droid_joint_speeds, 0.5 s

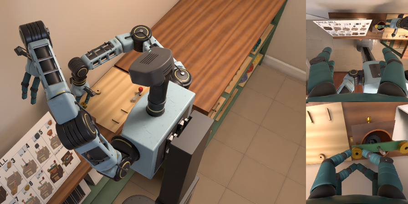R joints 98 29 -102 98 96 -80 -16, 465 -74 167, 0 0 -100, 10 100 0, 18, tips 19 -17 131, 19 17 131, -19 5 127, -19 -6 127. L joints 170 24 -138 71 -27 115 -60, 377 211 583, 0 0 -100, 0 -100 0, 112, tips 19 66 131, 19 -66 131, -19 -66 131, -19 66 131. Torso joints 775. Base. Camera -318 835 1572, 27 -59 -76, -85 -51 9

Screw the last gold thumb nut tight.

[0.06, 0.10, -0.06, 0.15, 0.02, 0.03, 2.02, 0.98, 0.000, -0.002, 0.002, 0.000, 0.006, 0.004, 0.000, 0.006, 0.003, 0.000, -0.004, 0.003, 0.00, 0.00, 0.00, -0.01, 0.00, 0.00, 0.00, 0.00, 0.000, 0.000, 0.000, 0.000, 0.000, 0.000, 0.000, 0.000, 0.000, 0.000, 0.000, 0.000, -0.001, 0.000, 0.000, 0.000]
